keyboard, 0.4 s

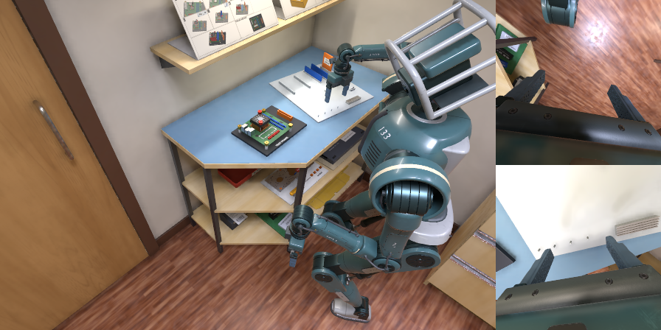R 389 820 1192, 0 100 -1, 86 0 50, 92. L 158 1027 541, 0 100 0, -31 0 -95, 110. Base. Camera 1697, -1 73 68, 100 2 0

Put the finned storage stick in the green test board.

R> d78 f20 w43 q2
